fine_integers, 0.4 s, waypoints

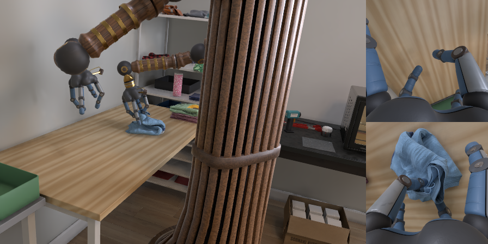R 572 105 862, -17 -30 -94, 46 82 -34, 1, tips 0 -10 175, 115 0 177, 0 11 174, -116 0 177. L 472 425 973, -13 -22 -97, -48 -84 26, 44, tips 0 32 179, 146 0 157, 0 -31 179, -145 0 159. Base. Camera -981 888 1427, 78 -54 -32, -54 -83 9
57190,10469,86213,-7624,-29094,5134,125,0,-953,17549,11523,3,17745,-34,1131,17442,-11560,-6,17711,47172,42470,97339,27917,-7403,-1033,4374,0,3185,17901,14627,2,15737,-10,-3150,17881,-14483,1,15871,0,0,0

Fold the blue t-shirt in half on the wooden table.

57576,11460,84632,-7593,-28837,5861,0,0,622,16459,11514,3,17752,-24,-1112,15879,-11603,-6,17686,47169,42474,97334,27916,-7401,-1030,4420,0,3202,17906,14554,2,15724,-10,-3184,17919,-14639,1,15787,-2,-1,1
